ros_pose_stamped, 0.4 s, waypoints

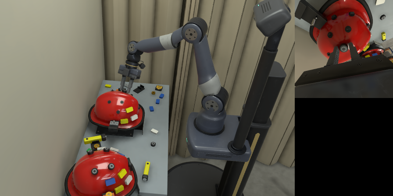R 519 -80 210, 20 41 -89, -90 43 0, 31. Base. Camera 362 1166 1125, 2 -79 -61, -100 -7 5
pose: {position: {x: 0.5192, y: -0.0803, z: 0.2099}, orientation: {x: -0.519, y: 0.823, z: 0.125, w: 0.197}}
gripper: {position: 0.0315}
base: {forward: 0.0000, left: 0.0000, turn_left: 0.000}

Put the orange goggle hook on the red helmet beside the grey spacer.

pose: {position: {x: 0.5258, y: -0.1271, z: 0.2140}, orientation: {x: -0.516, y: 0.824, z: 0.123, w: 0.197}}
base: {forward: 0.0002, left: 0.0001, turn_left: 0.001}
